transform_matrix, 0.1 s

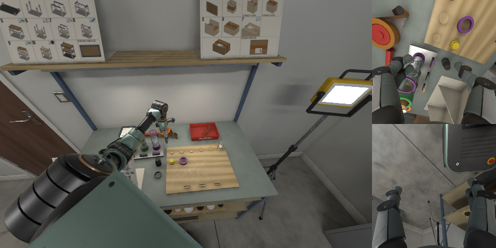R 74 -278 641, 14 -4 -99, 5 100 -4, 126, tips 0 -75 146, 12 74 147, -12 74 147. L 494 490 1060, -1 0 -100, -54 -84 0, 84, tips 0 51 145, 12 -50 146, -12 -50 147. Base. Head 35 43. Camera 120 48 1699, 59 42 -69, 57 -82 0
right matrix: -0.989 0.046 0.138 0.074 0.040 0.998 -0.042 -0.278 -0.140 -0.036 -0.990 0.641; gripper: 0.126; thumb: 0.000 -0.075 0.146; index: 0.012 0.074 0.147; middle: -0.012 0.074 0.147
left matrix: 0.840 -0.542 -0.007 0.494 -0.542 -0.840 0.002 0.490 -0.007 0.002 -1.000 1.060; gripper: 0.084; thumb: 0.000 0.051 0.145; index: 0.012 -0.050 0.146; middle: -0.012 -0.050 0.147
base: 0.000 0.000 0.000
head: 0.612 0.755

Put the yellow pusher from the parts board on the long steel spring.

right matrix: -0.989 0.046 0.139 0.074 0.040 0.998 -0.042 -0.278 -0.141 -0.036 -0.989 0.641
left matrix: 0.842 -0.539 -0.005 0.482 -0.539 -0.842 -0.003 0.453 -0.002 0.005 -1.000 1.017; gripper: 0.085; thumb: 0.000 0.052 0.145; index: 0.012 -0.051 0.146; middle: -0.012 -0.051 0.147
head: 0.610 0.755
